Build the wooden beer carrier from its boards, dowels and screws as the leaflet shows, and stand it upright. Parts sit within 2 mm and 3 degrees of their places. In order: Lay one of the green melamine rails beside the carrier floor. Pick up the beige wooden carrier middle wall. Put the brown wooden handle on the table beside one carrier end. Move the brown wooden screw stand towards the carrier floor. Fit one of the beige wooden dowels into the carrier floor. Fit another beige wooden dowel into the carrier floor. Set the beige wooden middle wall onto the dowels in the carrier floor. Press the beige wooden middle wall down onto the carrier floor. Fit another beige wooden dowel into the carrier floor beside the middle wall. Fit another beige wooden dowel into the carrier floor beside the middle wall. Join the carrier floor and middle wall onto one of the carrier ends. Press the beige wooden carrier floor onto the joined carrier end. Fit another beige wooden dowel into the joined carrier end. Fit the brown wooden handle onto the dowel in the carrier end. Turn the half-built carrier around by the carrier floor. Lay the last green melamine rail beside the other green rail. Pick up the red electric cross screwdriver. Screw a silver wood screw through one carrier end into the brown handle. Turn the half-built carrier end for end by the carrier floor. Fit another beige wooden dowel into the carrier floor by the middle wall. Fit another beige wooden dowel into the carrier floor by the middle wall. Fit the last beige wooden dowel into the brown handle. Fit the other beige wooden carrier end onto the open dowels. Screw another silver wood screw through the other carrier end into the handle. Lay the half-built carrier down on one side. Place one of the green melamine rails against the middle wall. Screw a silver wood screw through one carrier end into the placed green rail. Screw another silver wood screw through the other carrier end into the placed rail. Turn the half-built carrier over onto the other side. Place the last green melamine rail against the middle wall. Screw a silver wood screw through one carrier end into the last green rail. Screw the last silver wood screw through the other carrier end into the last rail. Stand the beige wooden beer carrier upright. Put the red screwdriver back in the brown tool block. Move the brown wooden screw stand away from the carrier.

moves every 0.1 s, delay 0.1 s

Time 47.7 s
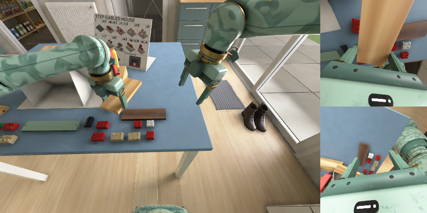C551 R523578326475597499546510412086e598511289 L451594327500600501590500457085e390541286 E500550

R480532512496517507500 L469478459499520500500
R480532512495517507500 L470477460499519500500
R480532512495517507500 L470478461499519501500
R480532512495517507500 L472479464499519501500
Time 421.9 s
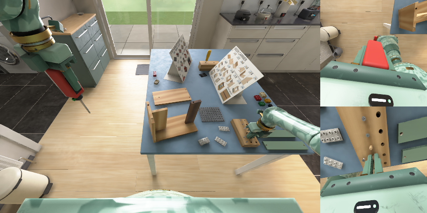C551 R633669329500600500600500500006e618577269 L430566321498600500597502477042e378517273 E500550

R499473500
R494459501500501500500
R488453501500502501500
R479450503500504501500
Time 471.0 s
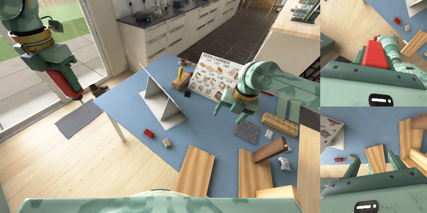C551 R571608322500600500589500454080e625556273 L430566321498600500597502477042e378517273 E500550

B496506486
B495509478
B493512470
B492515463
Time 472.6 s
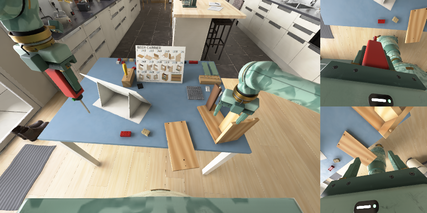C551 R571608322500600500589500454080e625556273 L430566321498600500597502477042e378517273 E500550

B481536414
B481536415
B482535417
B483534419
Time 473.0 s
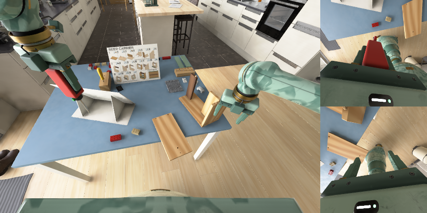C551 R571608322500600500589500454080e625556273 L430566321498600500597502477042e378517273 E500550

B484533422
B484531426
B485530429
B486527435
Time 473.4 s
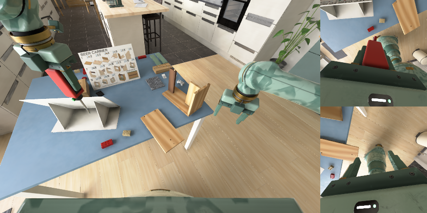C551 R571608322500600500589500454080e625556273 L430566321498600500597502477042e378517273 E500550

B487525441
B488522447
R500500500 B489520453
B491517460
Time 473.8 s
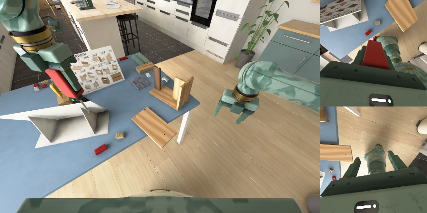C551 R571608322500600500589500454080e625556275 L430566321498600500597502477042e378517271 E500550

B492514466
B494510474
B496507482
B498504490
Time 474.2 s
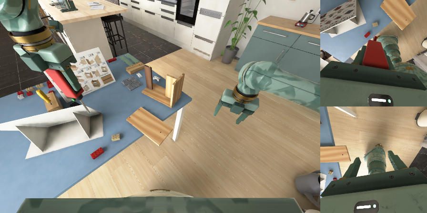C551 R571608322500600500589500454080e625556273 L430566321498600500597502477042e378517273 E500550

hold
hold
hold
hold
R500501499 L500500499
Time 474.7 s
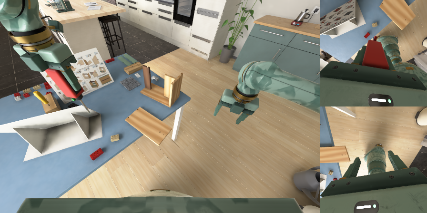C551 R571608322500600500589500454080e625556273 L430566321498600500597502477042e378517273 E500550

R500505499e501502501 L500504500e500505501
R500512500e501507502 L500511500e500512501
R500518500e502513503 L500517500e499519502
R500523500e502517502 L500522500e499523502
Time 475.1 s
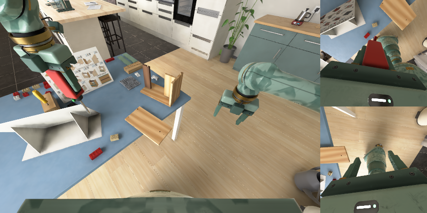C551 R571608321500600500589500454080e625554273 L430566321498600500597502477042e377517272 E500550

R501528500e502520502 L500527500e498525503
R501525500e502520502 L500525500e498524503
R500523499e502521502 L500523499e498523503
R500520499e502519503 L500518499e499521503
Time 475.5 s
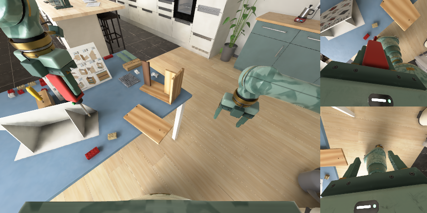C551 R571610319500600500589500454080e626552271 L430568319498600500597502477042e377517271 E500550

R500522499e502520503 L500520499499500500500e499522503
R500522500e502521503 L500521500e499523503
R500523500499500500500e502522503 L500522500e498524503
R500521500e502521503 L501521500e498523503
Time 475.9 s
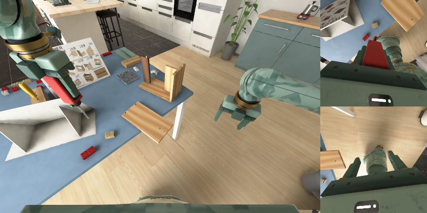C551 R571610316500600500589500454080e627553269 L430568315498600499597502477042e376519269 E500550

R500519499e502520503 L501519499e498522503
R500521499e503520502 L500520499e498522502
R500521499e503520502 L500520499e497522502
R500520499e503519502 L500519499e498522502
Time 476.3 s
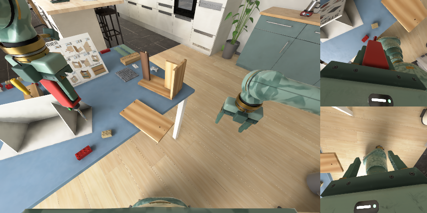C551 R571610313500600499589500454080e627551268 L430568313498600499597502477042e375518267 E500550

R500517500e503518503 L500516499e498521502
R500512500501500500500e503516503 L500511499501500500500e498519502
R500506499 L500505499
L500500498
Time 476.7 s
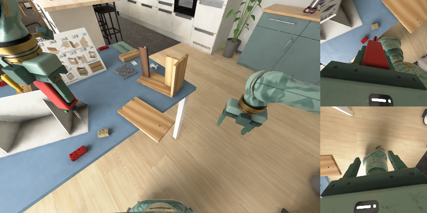C551 R571607309500600500589500454080e629550265 L430565309498600500597502477042e374519264 E500550

R500499499
hold
hold
R499501500500500501465
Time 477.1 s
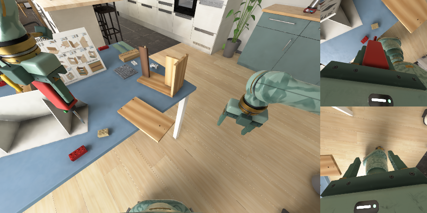C551 R571608309500600500589500454080e629550265 L430565309498600500597502477042e374519265 E500550

R495503501503501504500
R491507502506501507500
R486511503508502511500
R483513503510502514500
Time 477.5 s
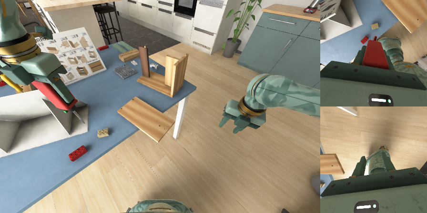C551 R567610310491599507587512453045e630552262 L430565309498600500597502477042e374519265 E500550

R481513504511502515500
R481513504512502515500
R480512505512502516500
R481512504512502516500
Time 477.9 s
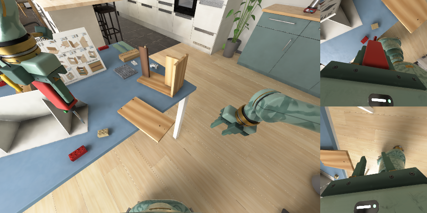C551 R559616312470593523580538454045e632556255 L430565309498600500597502477042e374519265 E500550

R481511504511502516500
R481511504511502516500
R481511504511502516500
R482512503511501516500
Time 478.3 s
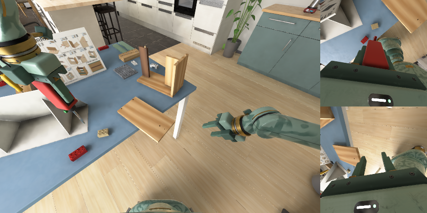C551 R551621314452579538568561459045e633560250 L430565309498600500597502477042e374519265 E500550

R482511503511501516500
R481510503511502516500
R481510503510502517500
R482511503510501517500
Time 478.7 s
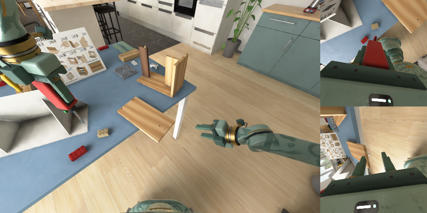C551 R543626316437559550551580469045e632567247 L430565309498600500597502477042e374519265 E500550

R482511503510501516500
R482510502510501516500
R483510502510501516500
R484510502510501517500
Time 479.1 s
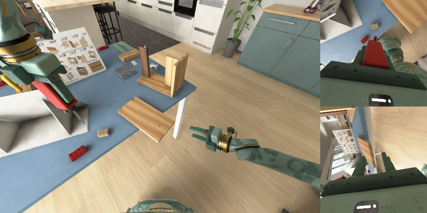C551 R537630317427538556533592479045e628577243 L430565309498600500597502477042e374519265 E500550

R484510502510501517500
R483510503510501516500
R479509506510501515500
R476508509508500513500
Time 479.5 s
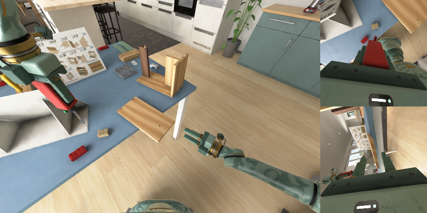C551 R528634319421508561507600495045e615594240 L430565309498600500597502477042e374519265 E500550

R476504513505500508500
R478502514
R487500510500500501500
hold
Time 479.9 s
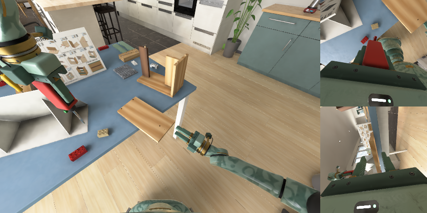C551 R520636324421500561499600500045e608600244 L430565309498600500597502477042e374519265 E500550

hold
R500499499
hold
R499500501
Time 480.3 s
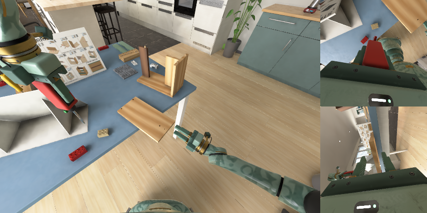C551 R520636325421500561499600499045e607600245 L430565309498600500597502477042e374519265 E500550

R494501507
R488502514501501500500
R485501515
R485500513
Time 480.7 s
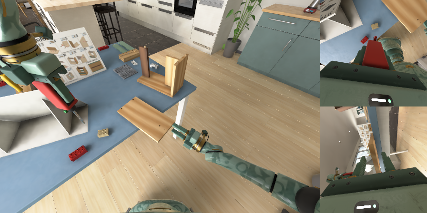C551 R516636329421499562499600500045e604601247 L430565309498600500597502477042e374519265 E500550

R486499511
R485499511
R485500511
R487499510
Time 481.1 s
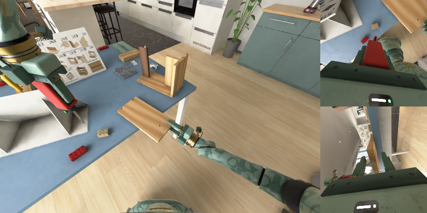C551 R510636334421499562499600500045e598603252 L430565309498600500597502477042e374519265 E500550

R492499506
hold
hold
hold
R500500499500500500460
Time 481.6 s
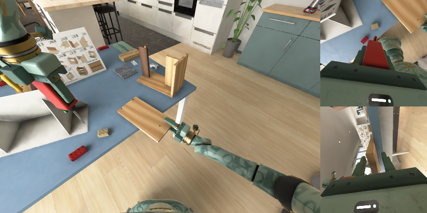C551 R507636336422499562499600500045e595604255 L430565309498600500597502477042e374519265 E500550

R500500499500500500460
R500500499500500500473
hold
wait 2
R500487499
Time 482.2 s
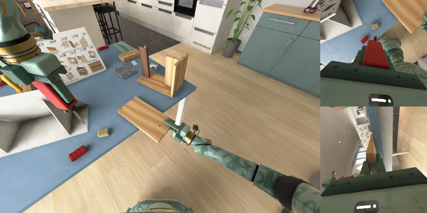C551 R507636336422499562499600500015e595604255 L430565309498600500597502477042e374519265 E500550

R501473498500499500500
R504457494501495502500
R507450489501492503500
R509447483501489502500
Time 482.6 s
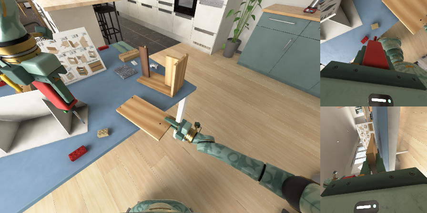C551 R508625334419501558501600499015e605598256 L430565309498600500597502477042e374519265 E500550

R509447479501486502500
R510447478501485502500
R509446479500485502500
R508446478500485503500e523453513
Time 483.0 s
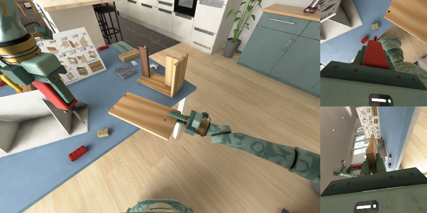C551 R511606326410501543501600499015e616583261 L430565309498600500597502477042e374519265 E500550

R507446478501485503500e519455509
R507447478500485502500e515456507
R506446478500485502500
R505447478500485502500
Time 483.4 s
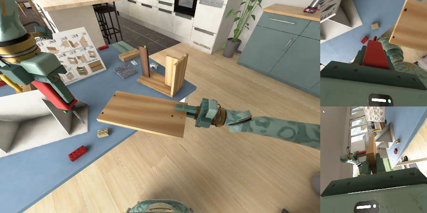C551 R514584317402501522501600499015e625561266 L430565309498600500597502477042e374519265 E500550

R504449479500486502500
R502458482500488502500
R502468486500491502500
R501482492
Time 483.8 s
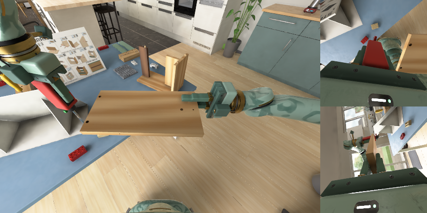C551 R516563308400501500501600500015e629545267 L430565309498600500597502477042e374519265 E500550

hold
hold
hold
B500499500
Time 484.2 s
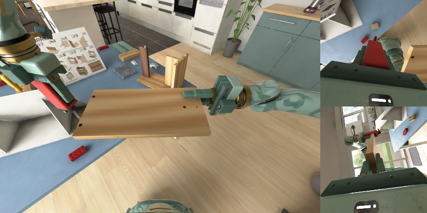C551 R516560307400500498500600500015e629545266 L430565309498600500597502477042e374519265 E500550

B502495503
B505489507
B507483511
B509477514
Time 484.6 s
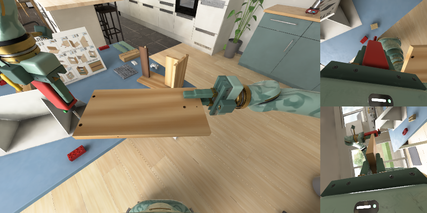C551 R516560307400501498501600500015e629545266 L430565309498600500597502477042e374519264 E500550

R501498499 B512471517
B514465521
B517460524
B519456527
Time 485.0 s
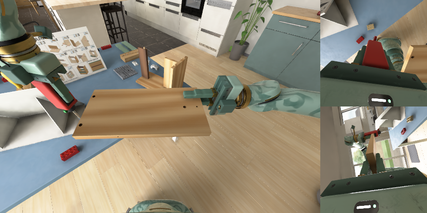C551 R516560307400501498501600500015e627545264 L430565309498600500597502477042e373519265 E500550

B521451530
B523447532
B524443534
B526440537
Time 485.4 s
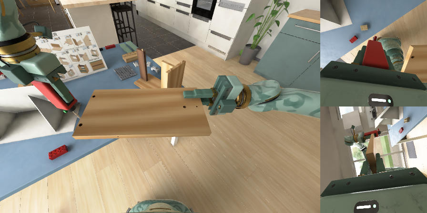C551 R516560307400501498501600500015e629545266 L430565309498600500597502477042e374519265 E500550

B527437539
B529434540
B529433541
B530432541
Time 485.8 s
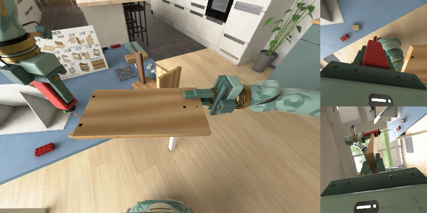C551 R516560307400500498500600500015e629545266 L430565309498600500597502477042e374519265 E500550

B530431542
B530430543
B530431542
B530432541
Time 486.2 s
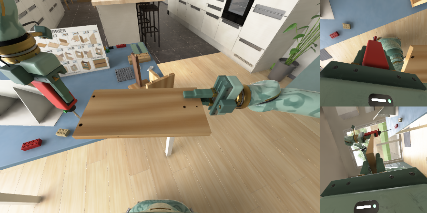C551 R516560307400500498500600500015e629545266 L430565309498600500597502477042e374519265 E500550

R499498500499499501500 B530433541
B529435540
B527438538
B525440536
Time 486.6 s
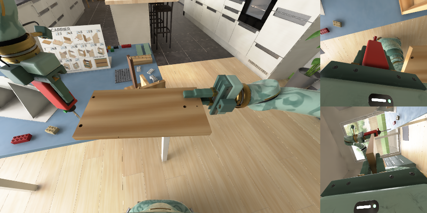C551 R516560307400501497501600499015e628544267 L430565309498600500597502477042e374519264 E500550

B524444534
B523448532
B521452529
B518456527
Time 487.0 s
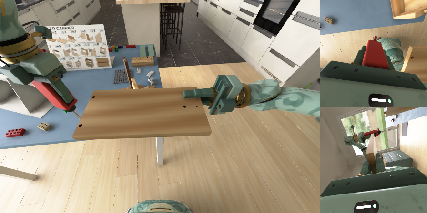C551 R516560307400501497501600499015e626544264 L430565309498600500597502477042e372519265 E500550

B516461524
B514466520
B512472517
B509478513
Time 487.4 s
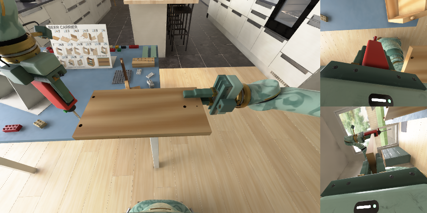C551 R516560307400501497501600499015e628544267 L430565309498600500597502477042e374519264 E500550

B506483510
B504489506
B502495503
B501497504
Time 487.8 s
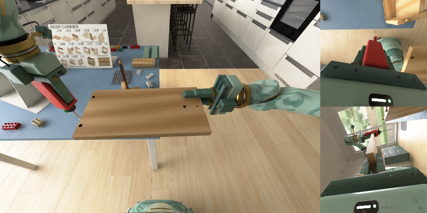C551 R516560307400501497501600499015e628544267 L430565309498600500597502477042e374519264 E500550

B500494509
B500488516
R502499499500500502500 B500483524
R502499499 B500478531
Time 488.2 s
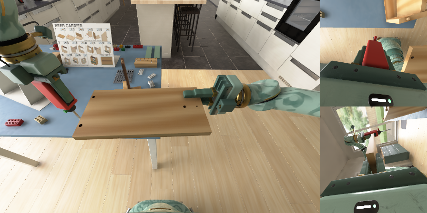C551 R516560307400501497501600499015e628544266 L430565309499600500597501477042e374519266 E500550

B501473537
B501468543
B502463550
B502459556
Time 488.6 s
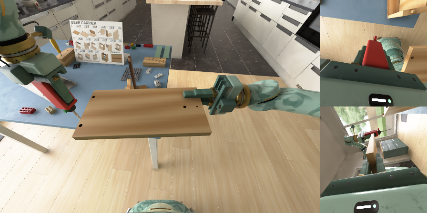C551 R516560307400501497501600499015e628545264 L430565309499600500597501477042e373519267 E500550

B502455561
B503452565
B503449570
B504446574
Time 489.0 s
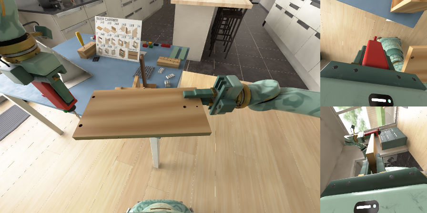C551 R516560307400501497501600500015e629545267 L430565309498600500597502477042e374519265 E500550

B504443578
B504440582
B504438583
B505437585
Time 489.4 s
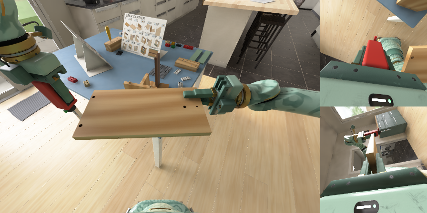C551 R516560307400501497501600500015e629545267 L430565309498600500597502477042e374519265 E500550

B505437586
B505436587
B505436587
B505436587
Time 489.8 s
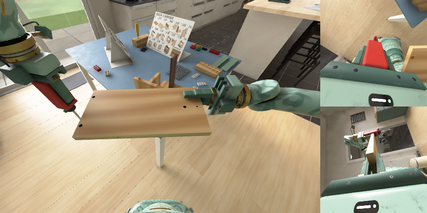C551 R516560307400501497501600500015e629545267 L430565309498600500597502477042e374519265 E500550

B505437585
B505439583
B505440582
B504442580
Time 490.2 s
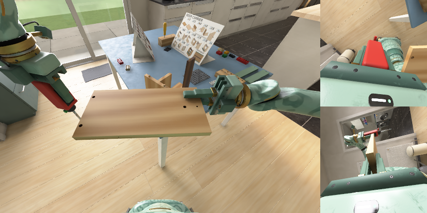C551 R516560307400500497501600500015e629545267 L430565309498600500597502477042e374519265 E500550

B504444576
B503447571
B503450567
B503455562
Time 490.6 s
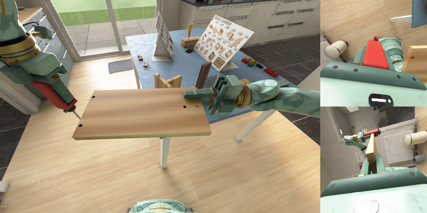C551 R516560307400500497500600500015e628545267 L430565309498600500597502477042e374519265 E500550

B502458558
B502462552
B501466546
B501471539
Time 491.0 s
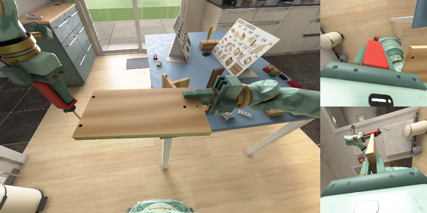C551 R516560307400500497500600500015e628545265 L430565309498600500597502477042e373519267 E500550

B501476532
B501481525
B500486519
B500491512
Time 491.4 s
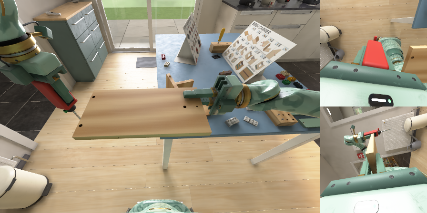C551 R516560307400500497500600499015e628545267 L430565309498600500597502477042e374519264 E500550

hold
B503494501
B508486500
B514476500
